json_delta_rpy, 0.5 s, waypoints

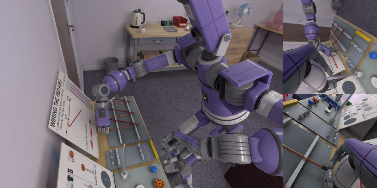R 586 -14 13, 2 0 -100, 8 100 0, 0, tips 18 37 106, 19 52 108, 6 44 67, -10 41 60. L 416 309 212, 72 1 -69, -1 100 0, 5, tips 15 -33 124, 15 -61 126, 6 -44 74, -10 -40 66. Base. Camera 611 585 710, -26 -76 -60, -96 28 7

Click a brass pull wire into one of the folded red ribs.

{"right": {"position": {"x": -8.2, "y": 0.4, "z": 0.1}, "rotation": {"roll": 0.3, "pitch": -3.1, "yaw": 0.1}, "thumb": {"thumb_x": 0.8, "thumb_y": 2.6, "thumb_z": -1.8}, "index": {"index_x": 0.5, "index_y": -3.0, "index_z": -1.8}, "middle": {"middle_x": 0.0, "middle_y": 0.4, "middle_z": -0.5}, "ring": {"ring_x": 0.0, "ring_y": -0.1, "ring_z": 0.1}}, "left": {"position": {"x": 0.0, "y": 0.1, "z": 0.0}, "index": {"index_x": 0.1, "index_y": 0.8, "index_z": 0.0}, "middle": {"middle_x": 0.0, "middle_y": 0.1, "middle_z": -0.7}, "ring": {"ring_x": 0.0, "ring_y": -0.1, "ring_z": -0.8}}}
